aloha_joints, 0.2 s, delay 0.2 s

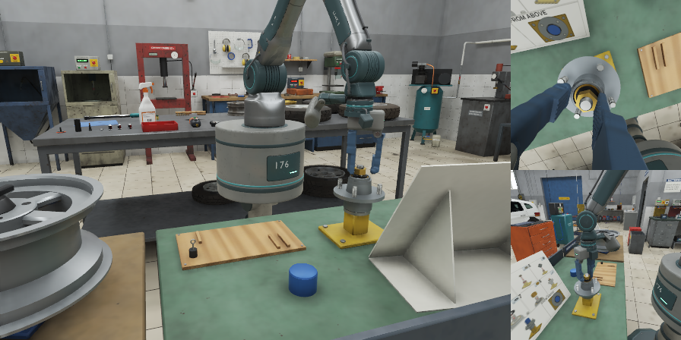R joints 5 32 115 0 32 -133, 516 -44 185, 0 0 -100, -79 -62 0, 38. Torso joints 262. Base. Camera 1096 -707 418, -82 51 -27, 53 85 0
[0.090, 0.563, 2.015, -0.002, 0.559, -2.325, 0.42, 0.262, 0.000, 0.000, 0.000]

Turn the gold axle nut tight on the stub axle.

[0.089, 0.563, 2.015, -0.004, 0.559, -2.319, 0.00, 0.262, 0.000, 0.000, 0.000]
